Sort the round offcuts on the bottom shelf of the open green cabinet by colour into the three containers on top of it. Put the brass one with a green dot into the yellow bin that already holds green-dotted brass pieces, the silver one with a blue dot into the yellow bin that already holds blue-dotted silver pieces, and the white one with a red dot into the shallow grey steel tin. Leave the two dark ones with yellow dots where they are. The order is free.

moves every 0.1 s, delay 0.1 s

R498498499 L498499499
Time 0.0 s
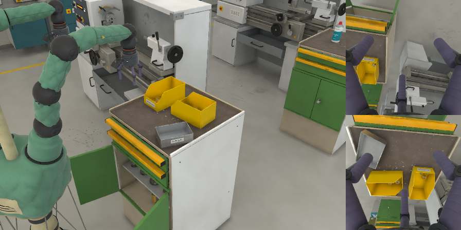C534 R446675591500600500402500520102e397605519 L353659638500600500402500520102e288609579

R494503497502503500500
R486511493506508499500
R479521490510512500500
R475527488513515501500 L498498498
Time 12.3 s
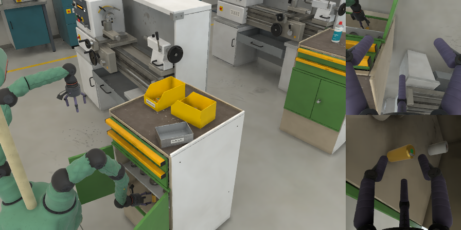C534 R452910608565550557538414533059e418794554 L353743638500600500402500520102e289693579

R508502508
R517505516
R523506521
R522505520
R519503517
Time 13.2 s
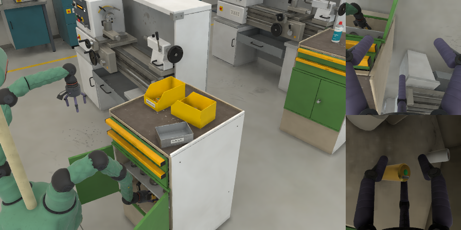C534 R463913618565550557538413533059e420799558 L353743638500600500402500520102e289693579

R499498500500500500460
R499498500500500500460
R499498500500500500460
R500498500500500500460
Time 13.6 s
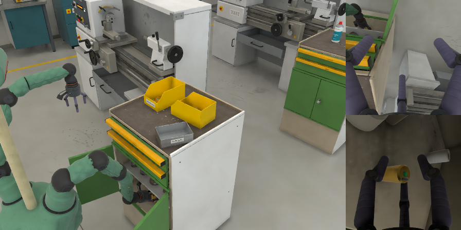C534 R463913618565550557538414533051e420799558 L353743638500600500402500520102e289693579

R500498500500500500460
R500498500500500500465
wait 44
R499497499
R497493497
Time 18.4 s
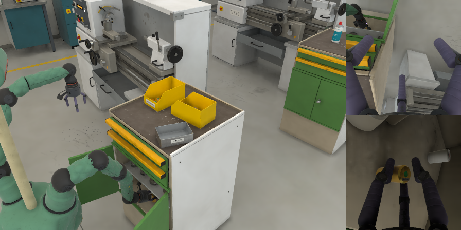C534 R463913618565551557538414534035e420798558 L353743638500600500402500520102e289693579

R493489494
R489488490501500499500
R486490488
R489494490
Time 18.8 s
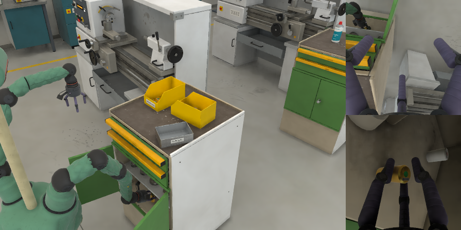C534 R461911616565550557538414533035e420796557 L353743638500600500402500520102e289693579

hold
hold
hold
hold
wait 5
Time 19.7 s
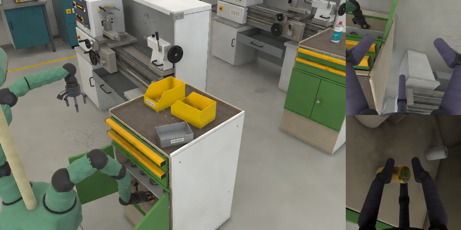C534 R459910614565550557538413533035e419795556 L353743638500600500402500520102e288693579

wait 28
R485496487
R470494474
R457489463499500501500
R456479461499500501500
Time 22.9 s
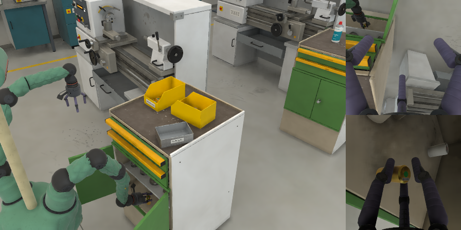C534 R452910608565551557538414533035e419794555 L353743638500600500402500520102e289693579

R461465465497500503500
R468453471496500504500
R476446478495500506500e502437493
R480445482493499508500e504432495
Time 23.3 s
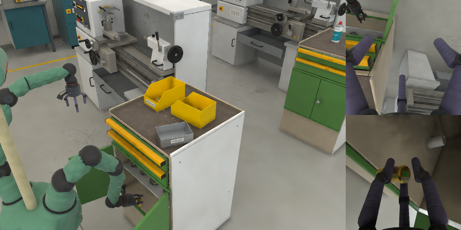C534 R439898596562556555542417537035e418782550 L353743638500600500402500520102e289693579

R483444485491498510500
R485443486488496512500
R485442487486493514500
R486443488486490514500
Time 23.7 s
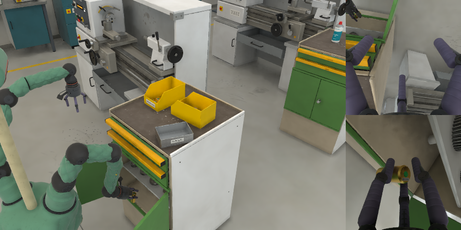C534 R433879591552570549551428548035e418756547 L353743638500600500402500520102e289693579

R486446490486487513500
R487451491487484511500
R487450492489483509500
R487445492493483506500
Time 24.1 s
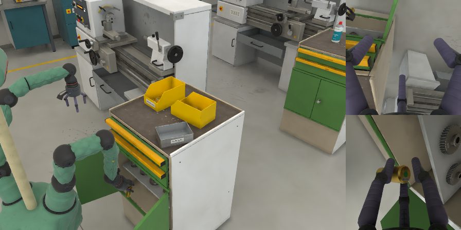C534 R428861587533584542551446567035e414728539 L353743638500600500402500520102e289693579

R487438492496484503500
R486433493498485501500
R486433494499487500500
R487436495500489500500
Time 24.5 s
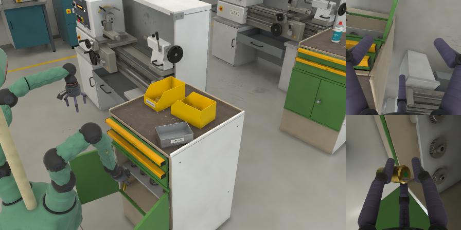C534 R424841585522588543539452578035e403709526 L353743637500600500402500520102e289693579

R488442496500491500500e469465466
R491456498500493500500e483472478
R494471500e494480489
R496481500500497501500e499488495
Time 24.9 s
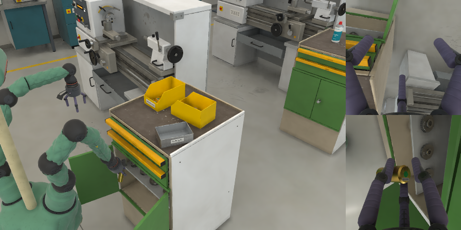C534 R420823583518588545531452582035e391696514 L353743637500600500402500520102e289693580

R497483500500498500500e501488496
R497484499500497500500e502488497
R497485499e503488498
R497485499501498500500e503488498
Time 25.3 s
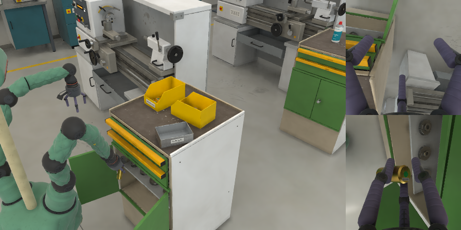C534 R419818583516588545529452583035e391691512 L353743638500600500402500520102e289693580

R497486499501498500500e502489498
R495486500501497501500
R496485500
R496480498500497500500
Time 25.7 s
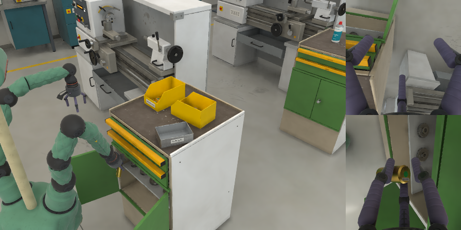C534 R418813584514587546527452583035e391687510 L353743638500600500402500520102e289693579

R495466498500494499500
R491451499500491499500e464498460
R489438500500490499500e458504451
R487432502500491500500e462511449
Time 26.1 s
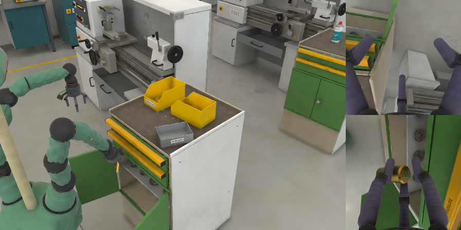C534 R416802583511587547520451585035e383686502 L353743638500600500402500520102e289693579

R488430504e473514453
R489432506502500500500
R492440507505507499500
R495449507510514498500
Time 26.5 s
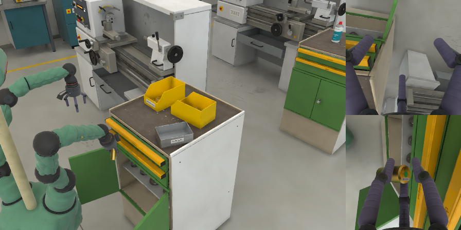C534 R412778585509587549516451585035e372690484 L353743638500600500402500520102e289693580

R498454509512517497500
R500455511514518496500
R503452514514518494500
R506450517514519494500
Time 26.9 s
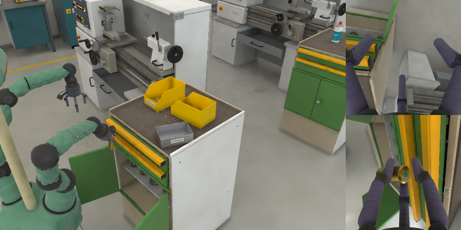C534 R412763588524579557529438573035e373696472 L353743637500600500402500520102e289693580

R510446522513519493500
R514444528513519493500
R520445534511518493500
R524449539510517493500
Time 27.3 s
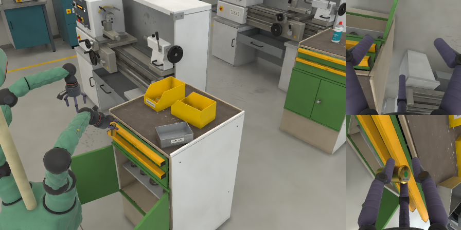C534 R417745597543567561538426555035e385700471 L353743637500600500402500520102e289693580

R530455543507514494500
R533461546506511495500
R537467549504507496500
R539473550503503497500
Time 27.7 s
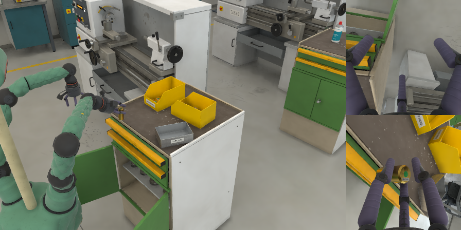C534 R427730613557559557542419542035e390694488 L353743638500600500402500520102e289693579

R541479551
R542484550502500498500
R543488551
R544491551
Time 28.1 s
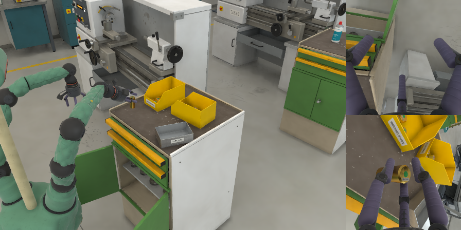C534 R442723631559557558541418539035e391690507 L353743638500600500402500520102e289693579

R545494551502500498500
R546496550
R546496550503500497500
R546496550503500497500
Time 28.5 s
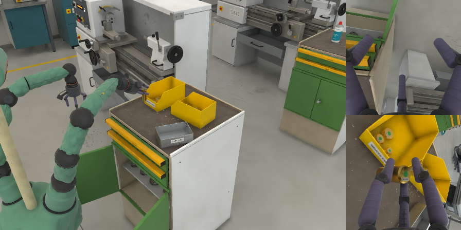C534 R458722650560555558540417538035e396690528 L353743638500600500402500520102e289693579

R545497550503500496500
R545497550
R543503547502499497500
R540511543
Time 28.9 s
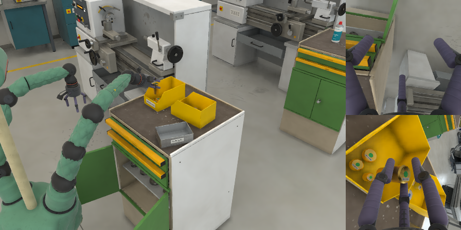C534 R474722669562552559537415536035e402698549 L353743638500600500402500520102e288693579

R534520534
R527524525
R517518514501500499500
R508508505
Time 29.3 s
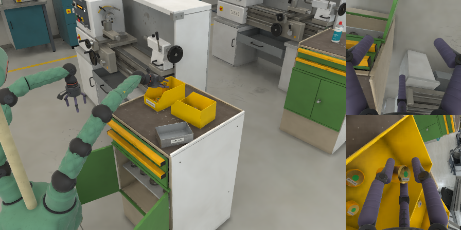C534 R486730681562551560536414536035e408709566 L353743638500600500402500520102e288693579

hold
hold
hold
hold
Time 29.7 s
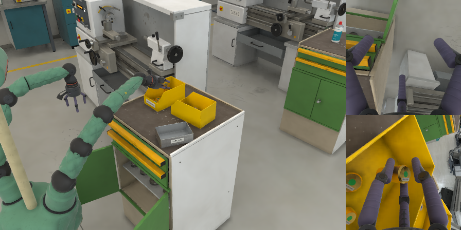C534 R487731682562550560536414535035e409712568 L353743637500600500402500520102e288693579

hold
hold
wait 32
R500507501
R501517503
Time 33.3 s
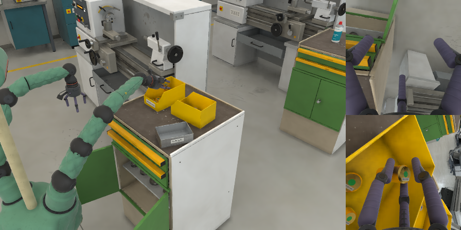C534 R487731682562550560536414535035e409712568 L353743638500600500402500520102e288693579

R502523504
R502521503
R502517501
R501513500
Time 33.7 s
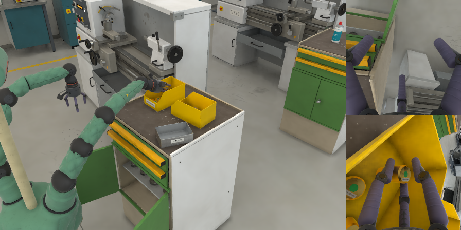C534 R489740684562550560536414535035e410714569 L353743638500600500402500520102e288693579

R500507500
R498501500500500500513
hold
hold
hold
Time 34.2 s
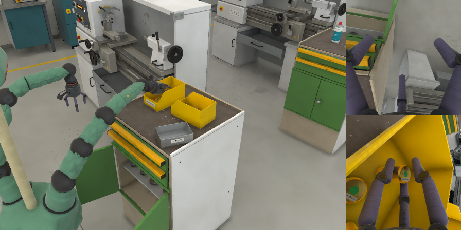C534 R489742684562550560536413535035e411715569 L353743637500600500402500520102e288693579

hold
hold
hold
hold
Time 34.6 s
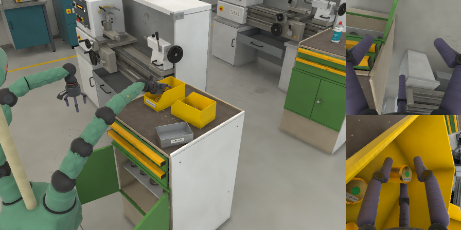C534 R489743684562550560536414535048e411715570 L353743638500600500402500520102e288693579

hold
hold
R499498499
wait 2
R496487497
R493475493
R485462485
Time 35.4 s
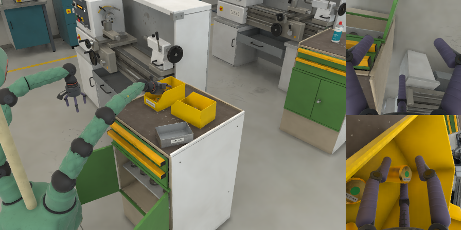C534 R489742684562551560536414535048e411715569 L353743638500600500402500520102e288693579

R477459477
R468461467
R463466459499501499500
R462476451498502497500
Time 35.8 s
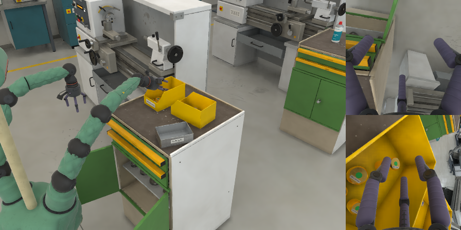C534 R482729677562550560536413535048e407706561 L353743638500600500402500520102e288693579

R463485447496503496497e482469447
R465493443495503496500
R467497441494504496495
R470500439493504495500
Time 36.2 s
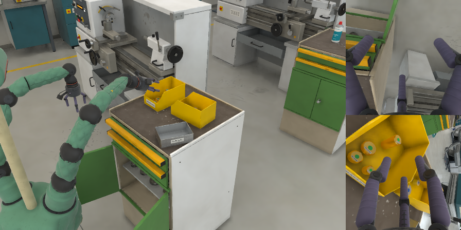C534 R470723659566549557533413537048e400695542 L353743637500600500402500520102e289693579

R474502437493505495500
R481503436492505494500
R488505434491505494497
R496507433491506495500
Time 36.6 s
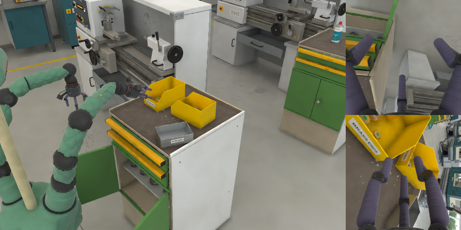C534 R461724637572548550529414542043e394690522 L353743637500600500402500520102e289693579

R504509433490506495500
R514510435490506495500
R521512437490506495496
R529513440490506495500
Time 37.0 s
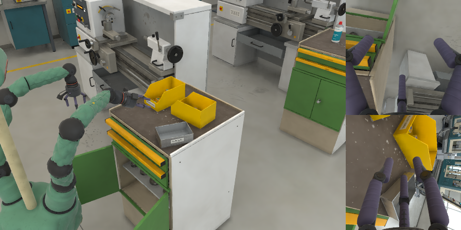C534 R461727614578548540526417549040e390690506 L353743637500600500402500520102e289693580

R533514444490506496500
R533512452491505496500
R528510461493504497500
R518506476495503498500
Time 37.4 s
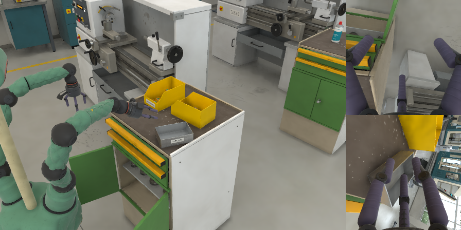C534 R473732595583547529524421557036e384690499 L353743637500600500402500520102e289693580

R508502488
hold
hold
hold
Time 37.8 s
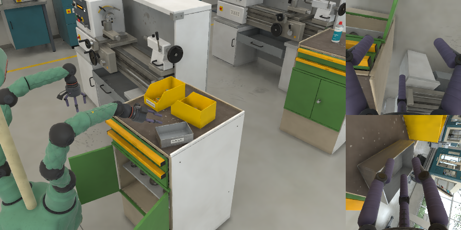C534 R478734589585547525525424560036e383690498 L353743638500600500402500520102e289693580

hold
hold
hold
R498497499
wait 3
R507509500
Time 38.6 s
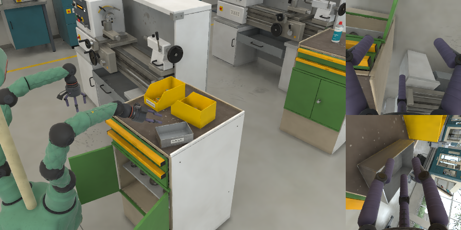C534 R477734589585547525525424560036e383690498 L353743638500600500402500520102e289693579

R514521501
R517529501
R515529501
R510524500
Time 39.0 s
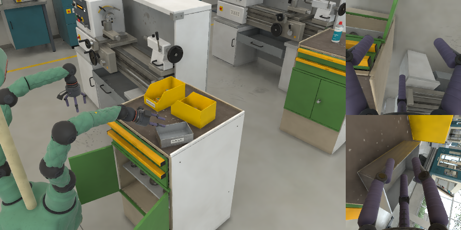C534 R482742589585547525525424560036e384690502 L353743638500600500402500520102e289693580

R506519500
R503511500
hold
hold
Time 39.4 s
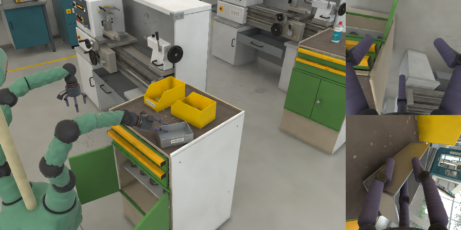C534 R485748590585547525525424560036e386691506 L353743638500600500402500520102e289693579

R499498499500500500464
hold
hold
hold
hold
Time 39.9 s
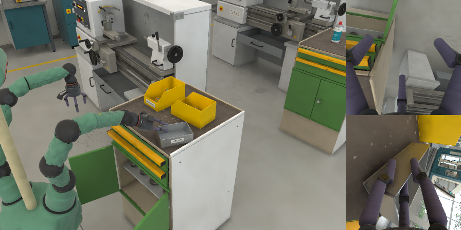C534 R485748590585547525525424560023e386691506 L353743638500600500402500520102e289693579

hold
hold
hold
R499498498
R499492498
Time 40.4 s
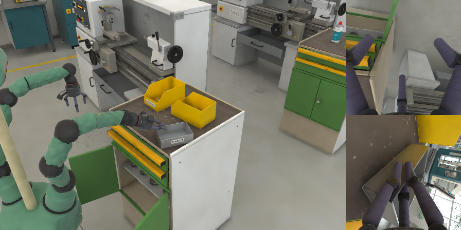C534 R485748590584547526524424560008e386691506 L353743638500600500402500520102e289693579

R499484498
R499475499
R499471499
R499478499
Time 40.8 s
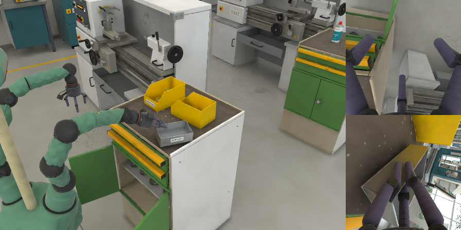C534 R485743590584548526525424559007e386690505 L353743638500600500402500520102e289693579

hold
hold
hold
hold
R492494495497496499500
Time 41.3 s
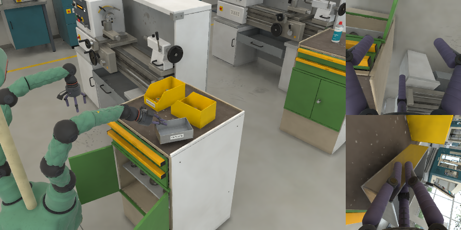C534 R485740590584547525525424559007e385690504 L353743638500600500402500520102e289693579

R486491491494493499500
R477487486490488498500
R472485484487485498500
R469485482486483498500
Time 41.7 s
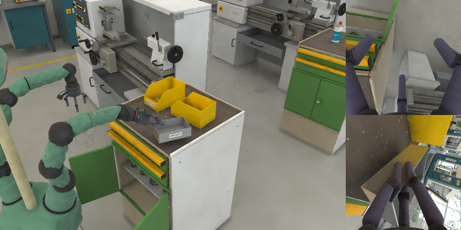C534 R480738587582549530518428567007e382689499 L353743638500600500402500520102e289693579

R468484482485482499500
R468484481486482498500
R468484482486481498500
R468484482486481497500
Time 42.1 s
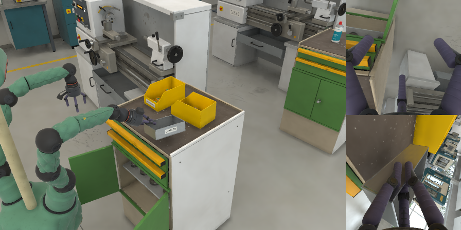C534 R469733580575553538501441581007e373689488 L353743638500600500402500520102e289693580

R468484482486481496500
R468485481486481496500
R468484481487481496500
R468484481487481496500
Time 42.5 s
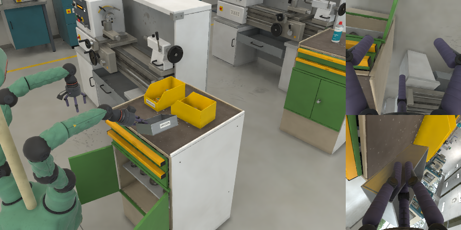C534 R458728574568558546479456587007e365691478 L353743637500600500402500520102e289693580

R468484481487481495500
R468485481488481495500
R469485482488481495500
R473486484490483495500
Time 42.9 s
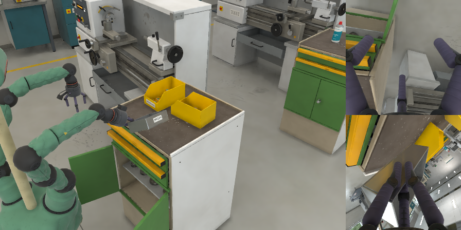C534 R447724567559562552457471585007e358695469 L353743637500600500402500520102e289693580

R478488487491485495500
R486492492491486493500
R493495496489486490500
R497497498485483485500
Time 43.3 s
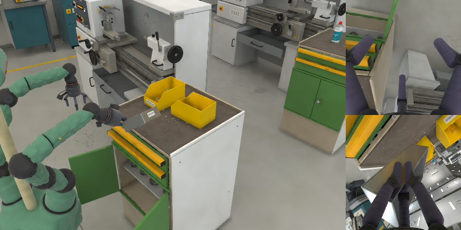C534 R440721564553564555439484578007e355699463 L353743637500600500402500520102e289693580

R499498499482479481500
R499498499479475478500
R499497499478473476500
R499497499476471474500
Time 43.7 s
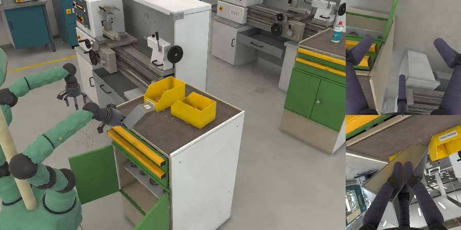C534 R440721564553565554421516559007e356699462 L353743638500600500402500520102e289693580

R499498499475470473500
R499498499474469473500
R499498499474469473500
R499497498474469472500
